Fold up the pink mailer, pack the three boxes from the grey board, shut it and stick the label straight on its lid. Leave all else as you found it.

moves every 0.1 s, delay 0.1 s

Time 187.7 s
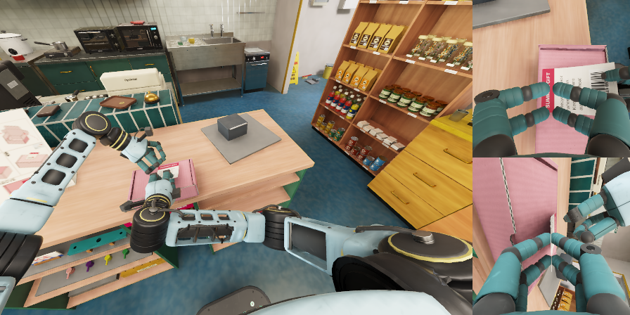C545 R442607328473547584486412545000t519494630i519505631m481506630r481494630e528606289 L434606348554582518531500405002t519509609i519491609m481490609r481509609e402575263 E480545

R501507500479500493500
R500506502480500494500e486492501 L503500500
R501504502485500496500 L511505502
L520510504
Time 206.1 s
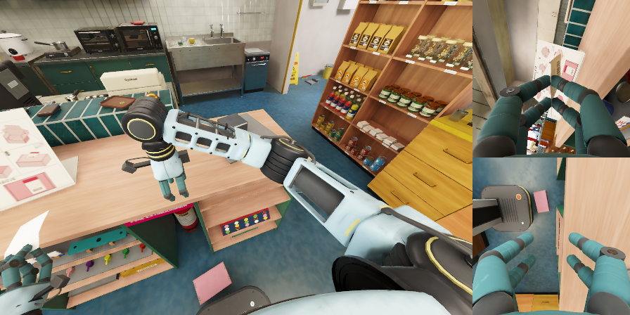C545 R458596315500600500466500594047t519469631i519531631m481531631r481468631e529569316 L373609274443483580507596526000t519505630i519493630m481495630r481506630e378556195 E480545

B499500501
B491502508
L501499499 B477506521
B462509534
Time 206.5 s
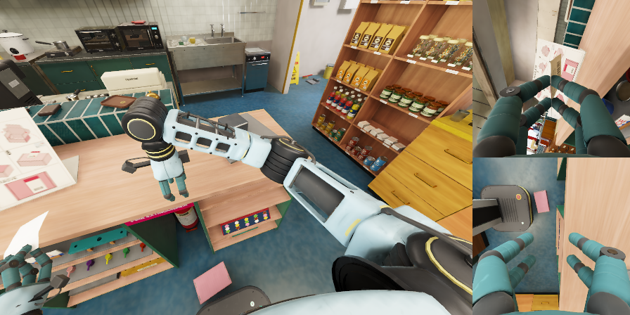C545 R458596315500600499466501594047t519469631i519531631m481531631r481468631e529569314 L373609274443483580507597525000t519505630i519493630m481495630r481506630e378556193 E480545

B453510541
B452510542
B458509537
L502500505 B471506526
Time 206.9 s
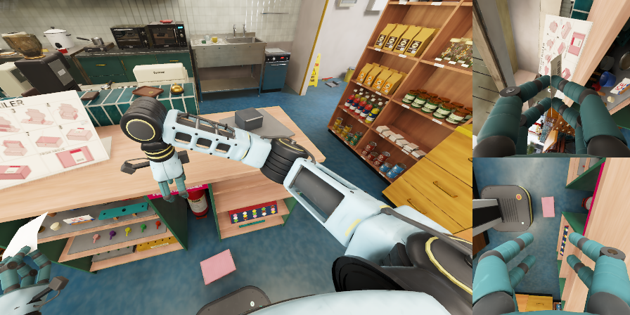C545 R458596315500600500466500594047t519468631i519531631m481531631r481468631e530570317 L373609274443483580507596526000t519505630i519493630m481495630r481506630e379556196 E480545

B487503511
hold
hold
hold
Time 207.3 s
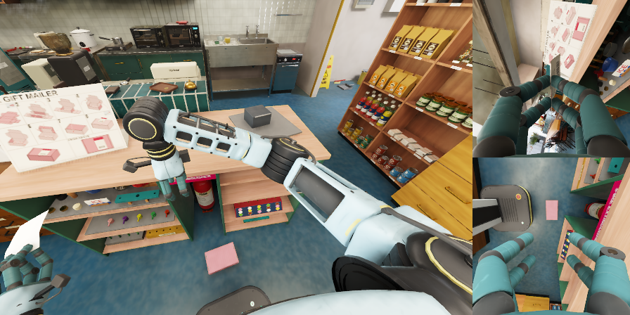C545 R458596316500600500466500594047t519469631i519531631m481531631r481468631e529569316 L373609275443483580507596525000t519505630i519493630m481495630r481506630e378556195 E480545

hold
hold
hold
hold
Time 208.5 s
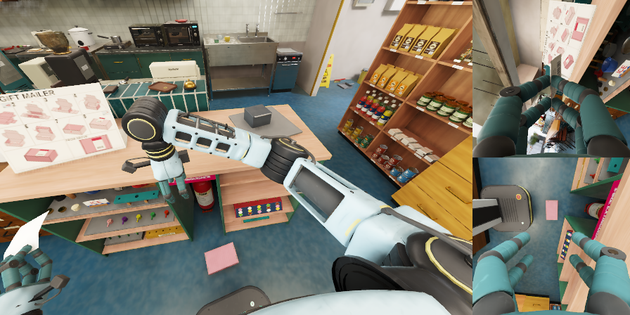C545 R458596315500600500466500594081t519451633i519548633m481547633r481452633e529569316 L372609274443483580507596526000t519505630i519493630m481495630r481506630e378556195 E480545

Rt500465483i500538481m500538481r500462481
Rt500481487m500522486
Lt500493496m500514492r500487493
Rt500497497 Li500514492
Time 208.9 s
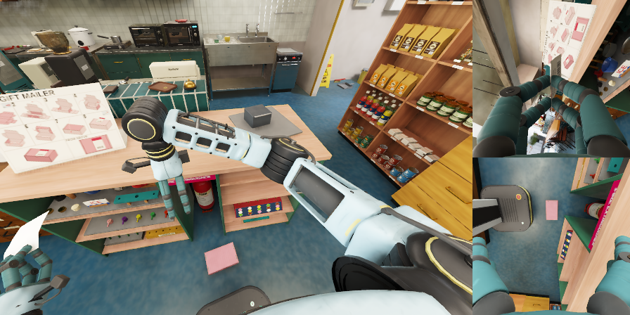C545 R458596315500600500466500594112t519409616i519590616m481590616r481410616e529569316 L372609274443483580507596526000t519505630i519493630m481495630r481506630e378556195 E480545

Lr500486492
R501501499m500501499 L501501499t500493496i500513492m500513492r500487492
R501504499e499504500 L501503499t500492497i500513494m500514493r500486493e500505500
R501508499e499508500 L501507500e501509500
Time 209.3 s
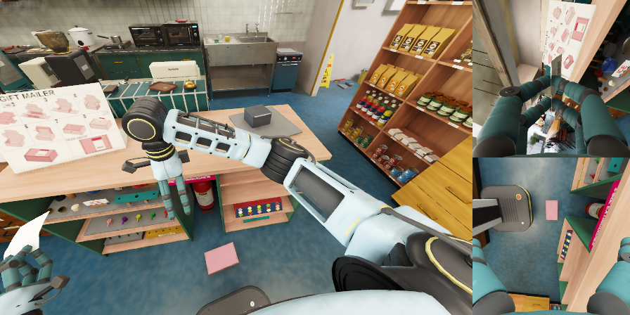C545 R458596315500600500466500594112t519407614i519592615m481594613r481407614e529569316 L372609274443483580507596526000t519505630i519494630m481495630r481506630e378556195 E480545

R502512500e499513500 L501511500e500513500
R502516500e499517500 L501516500e500517500
R502520500e499521500 L501520499i500514493e500521500
R501524499e499525500 L502524499e500525501
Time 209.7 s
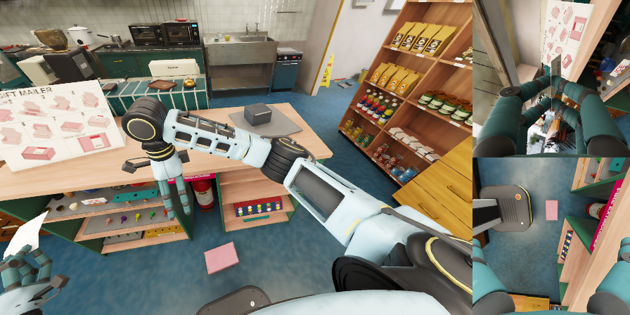C545 R458596315500600500466500594112t519407614i519592615m481594613r481407614e529570316 L372609274443483580507596526000t519505631i519494630m481495630r481507630e378557194 E480545

R501528499e499529500 L502528499e500529500
R501532499e500531499 L501532500e500534500
R501535499e501532499 L501534500e501536498
R501532500e501529499 L501532499e501534498
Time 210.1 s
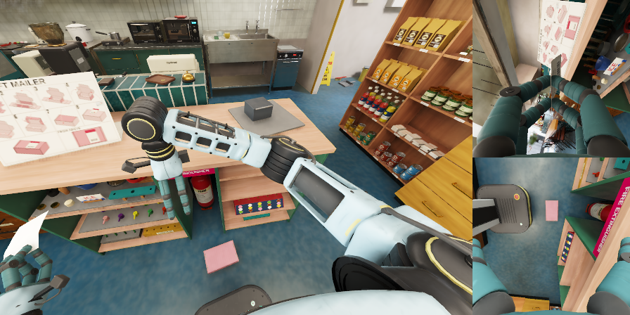C545 R458596315500600500466500594112t519407614i519592615m481594613r481407614e529569316 L373609274443483580507596526000t519505631i519494630m481495630r481507630e378556195 E480545

R502528500e500527500 L501527499e501529498
R502527499e500527500 L501527499e500528499
R502527499e499528500 L501527500e500528500
R501528499e499528500 L501528499e500529500
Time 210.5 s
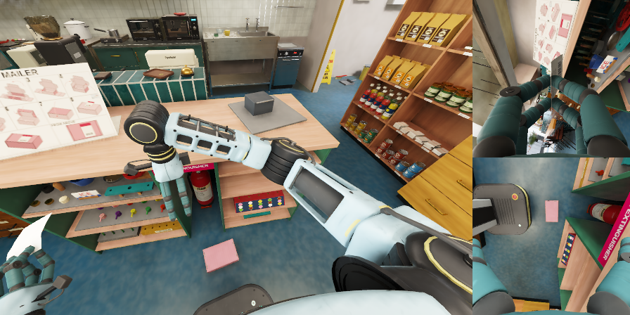C545 R458598315500600500466500594112t519407614i519592615m481594613r481407614e530570316 L372611274443483580507596526000t519505631i519494630m481495630r481507630e378558194 E480545

R501528500e499529500 L501528499e500529500
R501529499e499529500 L501528499e500530500
R501530499e499530500 L502529500e500531500
R501530499e499531500 L502530500e500531500
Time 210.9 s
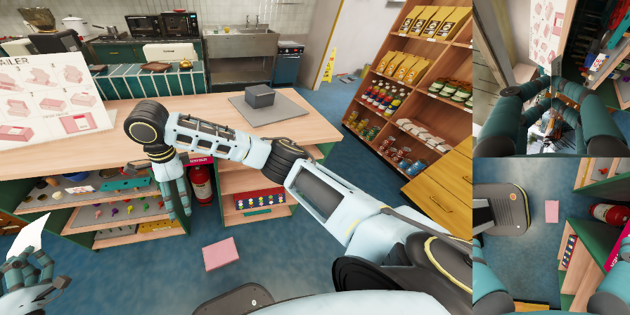C545 R458598315500600500466500594112t519407614i519592615m481594613r481407614e530571316 L372611274443483580507596526000t519505631i519494630m481495630r481507630e378559194 E480545

R501531500e499531500 L501530500e500532500
R501531500e499531500 L501531499e500532500
R501529500e499530500 L501529499e500530500
R501529499e499531500 L501529499e500530500
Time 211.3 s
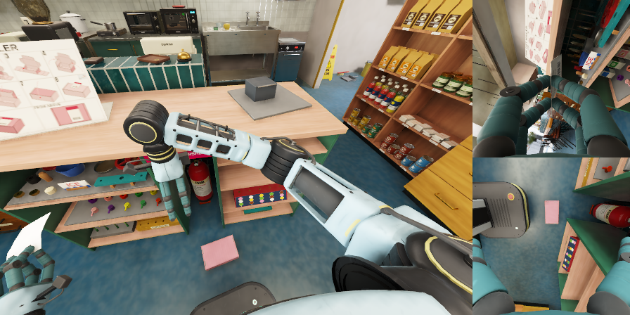C545 R458598315500600500466500594112t519407614i519592615m481594613r481407614e530571316 L372611274443483580507596526000t519505631i519494630m481495630r481507630e378559194 E480545

R501530499e499531500 L501530500e500531500
R501531499e500532500 L501531500e500532500
R501530500e500531500 L501530500e500531501
R502530500e500531500 L501529499e500530500
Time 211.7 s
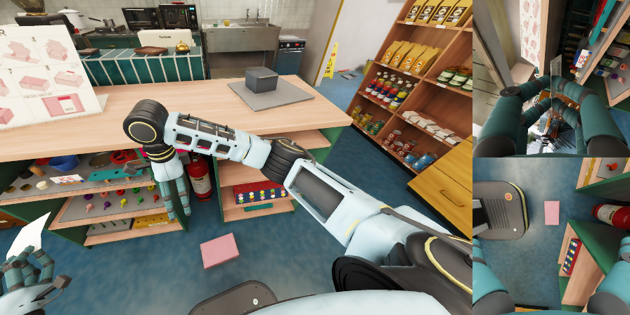C545 R458598315500600500466500594112t519407614i519592615m481594613r481407614e529570316 L372611274443483580507596526000t519505631i519494630m481495630r481507630e378558194 E480545

R502530500e500530500 L501529499e500531500
R501529499e500530500 L501528499e500530500
R501531499e499530500 L501530500e500532500
R501531499e499531500 L501530500e500532500
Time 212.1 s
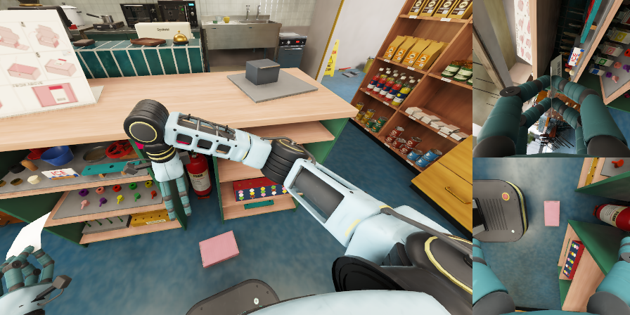C545 R458598316500600500466500594112t519407614i519592615m481594613r481407614e530570316 L372610274443483580507596526000t519505631i519494630m481495630r481507630e378558194 E480545

R501531500e499531500 L501530500e500532500
R501529500e499531500 L501529499e500530500
R501530500e499531500 L501530499e500531500
R501530499e499531500 L501530499e500531500
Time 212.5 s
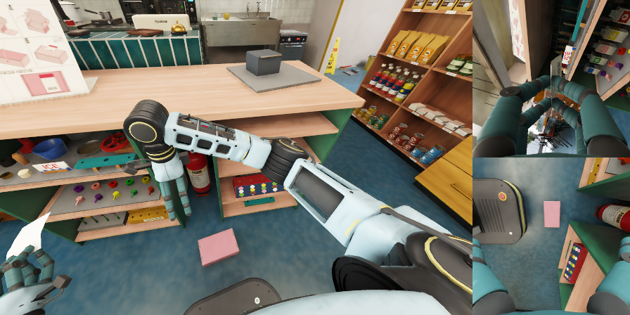C545 R458598316500600500466500594112t519407614i519592615m481594613r481407614e530570316 L372610274443483580507596526000t519505631i519494630m481495630r481507630e378558194 E480545

R501530499e499531500 L501530500e500531500
R501531499e500531500 L501531500e500532500
R501531500e500531500 L501531500e500532500
R501531500e500531500 L500531500e500532500
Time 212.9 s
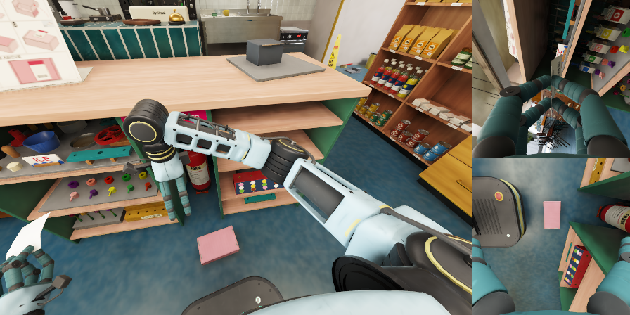C545 R458597315500600500466500594112t519407614i519592615m481594613r481407614e530571316 L372610274443483580507596526000t519505631i519494630m481495630r481507630e378559194 E480545

R501530500e499531500 L500529500e500531500
R501529499e499530500 L501529499e500529501
R501527499e499529500 L501526499e499527501
R501524499e498527500 L501524499e499524502
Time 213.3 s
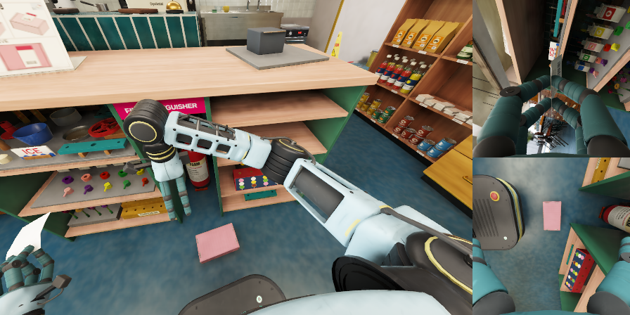C545 R458597315500600500466500594112t519407614i519592615m481594613r481407614e529571316 L372610274443483580507596526000t519505631i519494630m481495630r481507630e378558194 E480545

R501520500e498523500 L501520500e499521502
R501516500e499518500 L501516500e500517501
R501511500e500512500 L501511500
R501507499e499506500
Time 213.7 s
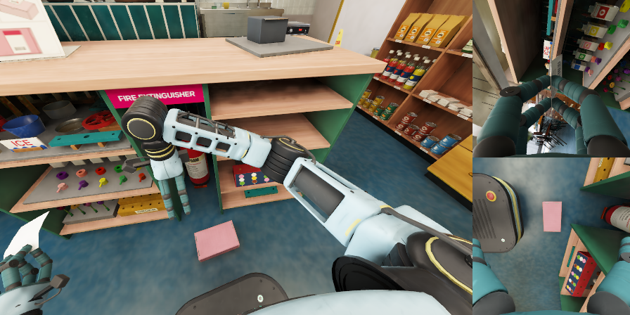C545 R458596315500600500466500594112t519407614i519592615m481594613r481407614e529569316 L372609274443483580507596526000t519505631i519494630m481495630r481507630e378556195 E480545

Re500503500 L500503499
hold
hold
L501500500
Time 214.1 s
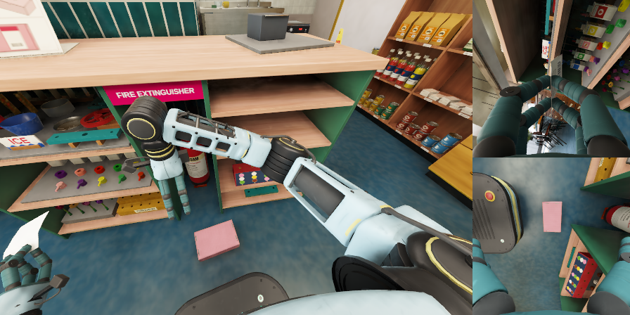C545 R458596315500600500466500594112t519407614i519592615m481594613r481407614e529569316 L372609274443483580507596526000t519505631i519494630m481495630r481507630e378556195 E480545

hold
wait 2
R501501500 L501501499
R500505500e499506499 L501505499e500506500
R500510500e499511499 L500510499e500511500
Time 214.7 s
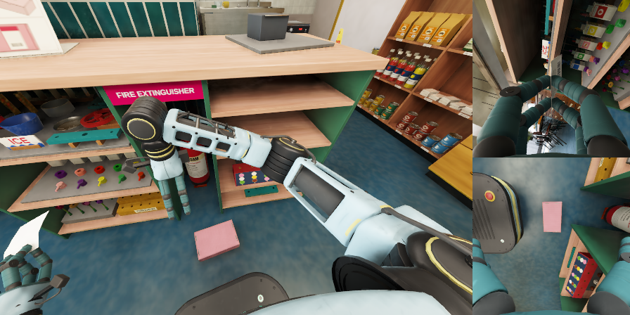C545 R458596315500600500466500594112t519407614i519592615m481594613r481407614e529569316 L372609274443483580507596526000t519505631i519494630m481495630r481507630e378556195 E480545

R501517500e499518499 L500516500e500517500
R501523500e500522500 L500522500e500524499
R501528500e500527500 L501528500e501530498
R501532499e500530500 L501532500e501534498
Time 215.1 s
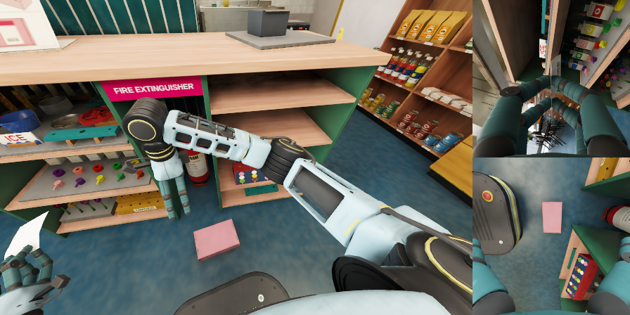C545 R458597316500600500466500594112t519407614i519592615m481594613r481407614e529570316 L372610274443483580507596526000t519505631i519494630m481495630r481507630e378557195 E480545

R501532499e500531500 L501532500e501534499
R501532499e500531500 L501531500e500533499
R501530500e500531500 L501530499e500531500
R501531500e500531500 L501530499e500532500
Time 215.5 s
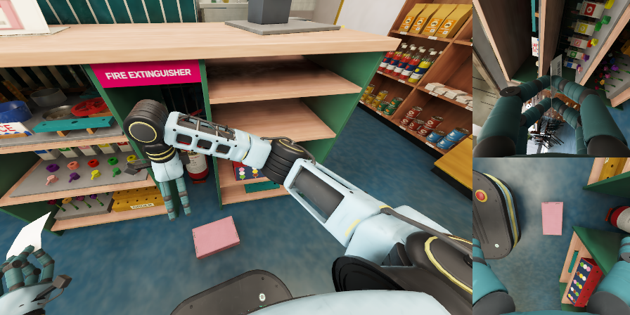C545 R458598315500600500466500594112t519407614i519592615m481594613r481407614e529570316 L372611274443483580507596526000t519505631i519494630m481495630r481507630e378558194 E480545

R501530500e499531500 L501530500e500531500
R500530500e499531500 L501530500e500531500
R500530500e499531499 L500530500e500531500
R500528499e499529500 L500528500e500529500
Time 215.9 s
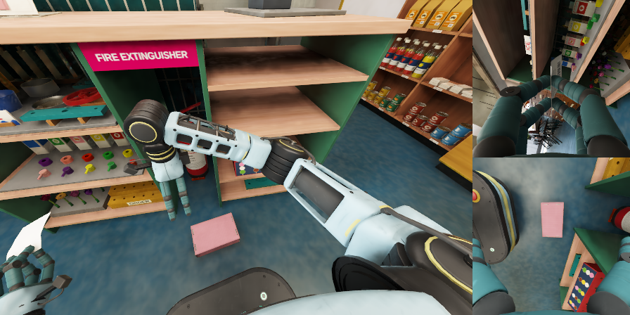C545 R458598316500600500466500594112t519407614i519592615m481594613r481407614e529570316 L372611274443483580507596526000t519505631i519494630m481495630r481507630e378558194 E480545

R501528499e500529500 L500528499e500529500
R501528499e500529500 L501528499e500529500
R501529500e500529500 L501528500e500529500
R501529500e500529500 L501528500e500529500
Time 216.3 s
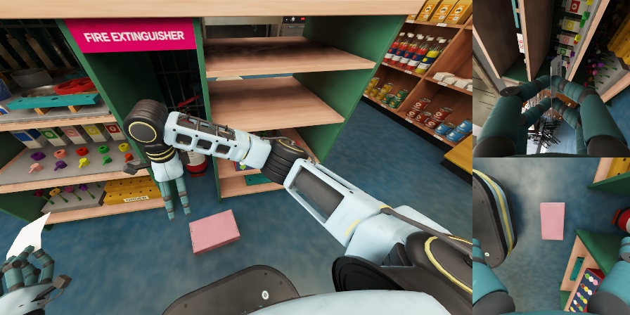C545 R458598315500600500466500594112t519407614i519592615m481594613r481407614e529571316 L372611274443483580507596526000t519505631i519494630m481495630r481507630e378559194 E480545

R501528500e500529500 L500527500e500529500
R501528500e499529500 L500528500e500529500
R500529500e499530500 L500529500e500530500
R500529500e499530500 L501529500e500530500
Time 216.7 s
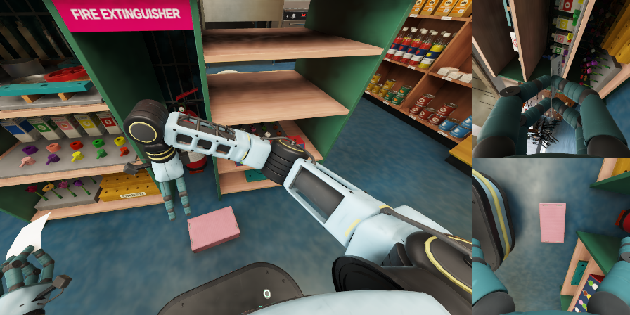C545 R458598316500600500466500594112t519407614i519592615m481594613r481407614e529570316 L372610274443483580507596526000t519505631i519494630m481495630r481507630e378558194 E480545

R500530499e499531500 L501529499e500531500
R501528499e499530500 L501528499e500529501
R501525499e499528500 L500524500e499525502
R501520500e499523500 L500519500e499520502
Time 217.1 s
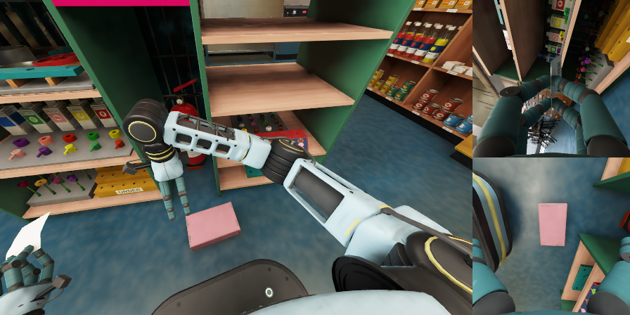C545 R458597315500600500466500594112t519407614i519592615m481594613r481407614e529570316 L372610274443483580507596526000t519505631i519494630m481495630r481507630e378557194 E480545

R500513500e499515500 L500513500e499514501
R500507500
hold
hold
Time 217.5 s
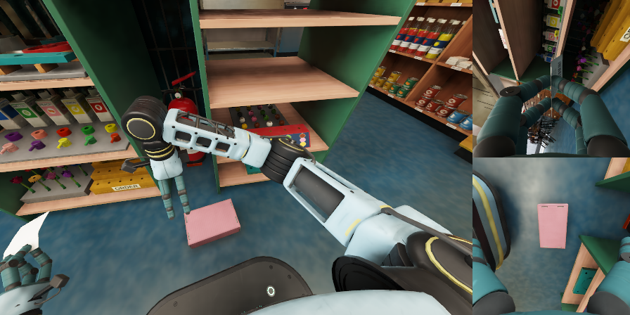C545 R458596315500600500466500594112t519407614i519592615m481594613r481407614e529569316 L372609274443483580507596526000t519505631i519494630m481495630r481507630e378556195 E480545

hold
R501518500e506502502
R501536501e511502504
R501550501e514505504
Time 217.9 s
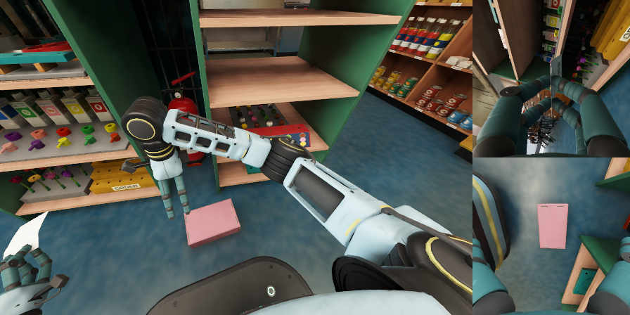C545 R458597316500600500466500594112t519407614i519592615m481594613r481407614e529569316 L372609274443483580507596526000t519505631i519494630m481495630r481507630e378556195 E480545

R501555501e511511501
R501557501
R501557501
R500557501
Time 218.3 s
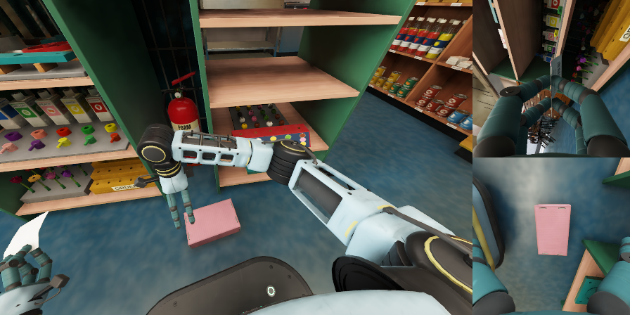C545 R458616316501600500466500594112t519407614i519592615m481594613r481407614e533574316 L372609274443483580507596526000t519505631i519494630m481495630r481507630e378556195 E480545

R500557501
R500557501
R501557501 Li500515492
R501557501
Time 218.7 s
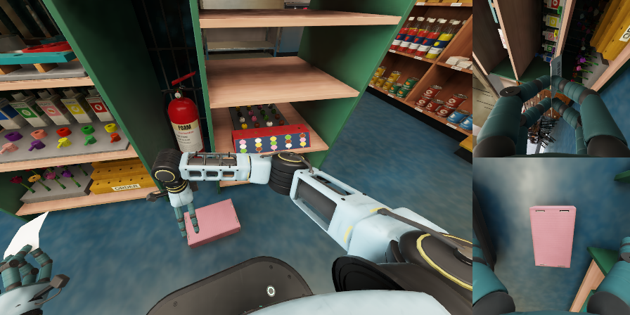C545 R458632316501600500466500594112t519407614i519592615m481594613r481407614e534580314 L372609274443483580507596526000t519505631i519494630m481495630r481507630e378556195 E480545

R501554501
R501539500
R500522500
hold
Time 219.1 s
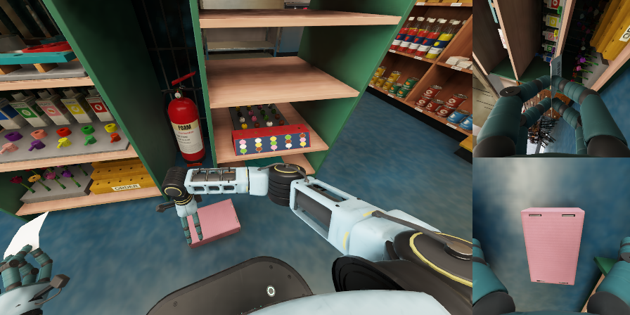C545 R458649317501600500466501594112t519407614i519592615m481594613r481407614e533587311 L372609274443483580507596525000t519505631i519494630m481495630r481507630e378556195 E480545

hold
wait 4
R500499500
R499499500
hold
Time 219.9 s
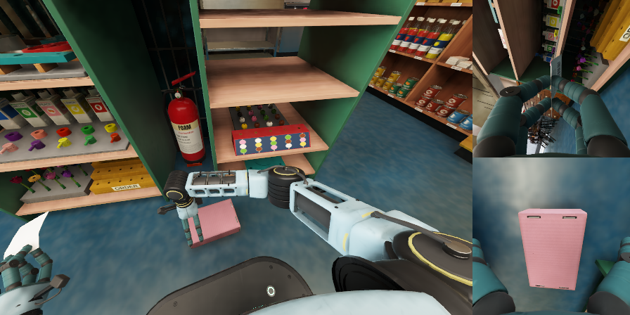C545 R458652317500600500466500594112t519407614i519592615m481594613r481407614e533588310 L372609274443483580507596526000t519505631i519494630m481495630r481507630e378556195 E480545

hold
hold
R501502501t500507505i500493505m500493505r500507505
R502505501t500513509i500487509m500487509r500513509
R502507502t500513508i500487508m500487508r500513508
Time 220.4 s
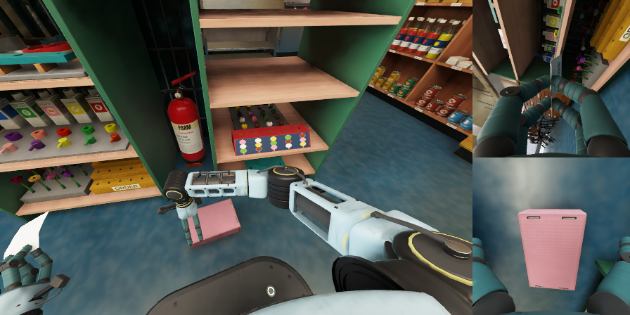C545 R458652317500600500466500594112t519410617i519589617m481591616r481410617e533588310 L372609274443483580507596526000t519505631i519494630m481495630r481507630e378556195 E480545

R503507502t500512507i500489507m500487508r500512507
R502507502t500510506i500491506m500489507r500510506
R502507501t500512508i500486508m500488508r500513508
R502507501t500511506i500486506m500488507r500512506
